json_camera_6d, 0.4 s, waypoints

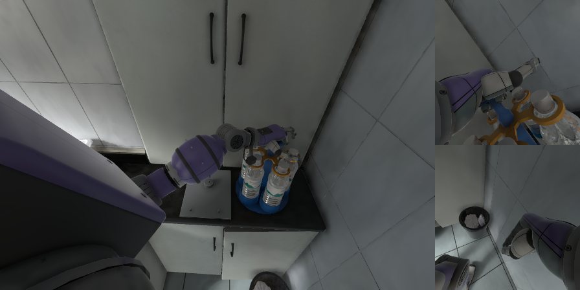R 247 734 430, -28 70 66, 80 -22 56, 0, tips 15 39 124, 17 51 125, 7 44 68, -10 41 61. L 224 15 616, 53 49 69, -75 65 11, 5, tips 107 -50 64, 19 -34 73, 4 -106 125, -9 -28 67. Base. Head 40 40. Camera 1444, 0 -76 -65
{"right": {"position": [0.247, 0.734, 0.430], "rotation": [-0.537, -0.680, 0.500, 0.797, -0.215, 0.564], "gripper": 0.000, "thumb": [0.015, 0.039, 0.124], "index": [0.017, 0.051, 0.125], "middle": [0.007, 0.044, 0.068], "ring": [-0.010, 0.041, 0.061]}, "left": {"position": [0.224, 0.015, 0.616], "rotation": [0.396, 0.582, -0.710, -0.753, 0.649, 0.112], "gripper": 0.005, "thumb": [0.107, -0.050, 0.064], "index": [0.019, -0.034, 0.073], "middle": [0.004, -0.106, 0.125], "ring": [-0.009, -0.028, 0.067]}, "base": [0.000, 0.000, 0.000], "head": [0.698, 0.699]}

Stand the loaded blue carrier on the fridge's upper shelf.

{"right": {"position": [0.246, 0.735, 0.429], "rotation": [-0.537, -0.680, 0.499, 0.797, -0.216, 0.564], "gripper": 0.000, "thumb": [0.015, 0.043, 0.123], "index": [0.017, 0.047, 0.124], "middle": [0.007, 0.044, 0.069], "ring": [-0.010, 0.041, 0.061]}, "left": {"position": [0.223, -0.014, 0.590], "rotation": [0.400, 0.595, -0.697, -0.753, 0.647, 0.121], "gripper": 0.006, "thumb": [0.108, -0.050, 0.064], "index": [0.019, -0.035, 0.070], "middle": [0.004, -0.105, 0.125], "ring": [-0.008, -0.030, 0.058]}, "base": [0.000, 0.000, 0.000], "head": [0.697, 0.699]}
